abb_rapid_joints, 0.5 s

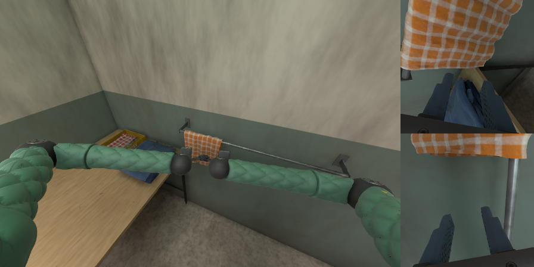R joints 62 33 -86 123 7 -103 -5, 712 -55 259, 80 -23 -56, 58 2 82, 36. L joints 71 49 -96 129 12 -81 3, 711 153 259, 81 3 -58, -58 -3 -81, 36. Torso joints 845. Base. Head 8 35. Camera 152 13 821, 81 11 -58, 14 -99 0
T_ROB_R: MoveAbsJ [61.6,33.1,-86.0,122.9,7.4,-103.3,-4.7], vmax, fine, tool0;
T_ROB_R: g_MoveTo 36.2;
T_ROB_L: MoveAbsJ [70.6,49.4,-95.7,129.0,11.6,-80.6,3.2], vmax, fine, tool0;
T_ROB_L: g_MoveTo 35.9;
Set_torso [844.9];
Set_base [0.0,0.0,0.0];
Set_head [7.9,35.0];

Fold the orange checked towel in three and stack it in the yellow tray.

T_ROB_R: MoveAbsJ [57.2,27.7,-96.3,114.7,-18.1,-105.5,6.2], vmax, fine, tool0;
T_ROB_L: MoveAbsJ [61.9,49.5,-101.1,121.4,-20.9,-75.0,14.0], vmax, fine, tool0;
